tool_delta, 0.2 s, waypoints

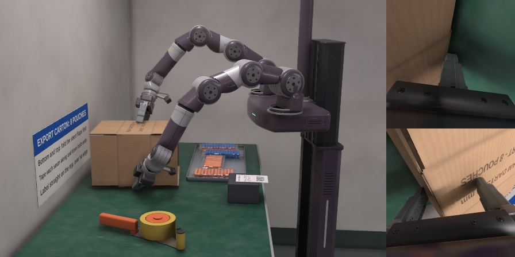R -221 463 2015, -22 80 -55, -1 -57 -82, 94. L -212 639 1740, -46 71 53, -1 59 -81, 0. Base. Camera 658, 0 23 97, 100 0 0

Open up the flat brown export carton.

R500499503499500500500 L500502501499500500501 B500500500
